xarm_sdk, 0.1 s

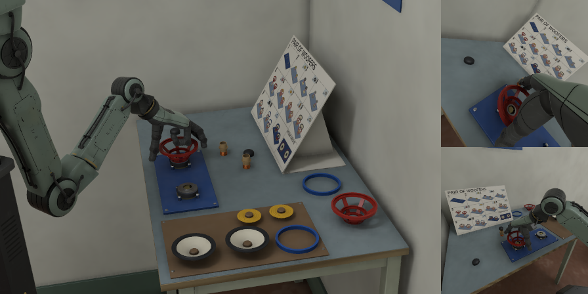R 551 -132 54, 0 0 -100, 79 -61 0, 115, tips 22 -9 149, 31 153 134, 5 149 145, -13 49 80. Base. Camera -947 -1022 999, 79 39 -48, 42 -91 -5
arm.set_servo_cartesian([551.5, -131.7, 54.1, 180.0, 0.0, 52.4])
arm.set_gripper_position(850)
arm.move_thumb(22.1, -9.0, 148.8)
arm.move_index(30.6, 153.3, 134.3)
arm.move_middle(5.5, 148.7, 145.5)
arm.move_ring(-13.4, 48.7, 79.8)
base.move(0.0, 0.0, 0.0)

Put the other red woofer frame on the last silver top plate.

arm.set_servo_cartesian([551.5, -131.8, 55.1, 180.0, 0.0, 52.4])
arm.move_thumb(22.3, -8.2, 148.6)
arm.move_index(30.5, 154.4, 133.0)
arm.move_middle(5.6, 148.7, 145.4)
arm.move_ring(-13.4, 48.7, 79.9)
base.move(0.3, 0.0, 0.0)
